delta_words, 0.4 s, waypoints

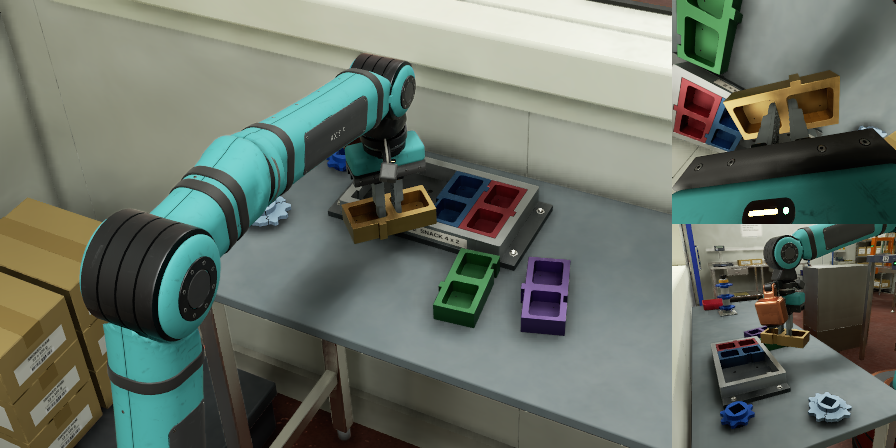R -10 1091 1341, 0 100 0, -96 0 -28, 14. Camera 1990, -5 64 77, 100 8 0

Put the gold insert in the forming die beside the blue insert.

R right 47 down 4 away 103 ccw 39 close 13
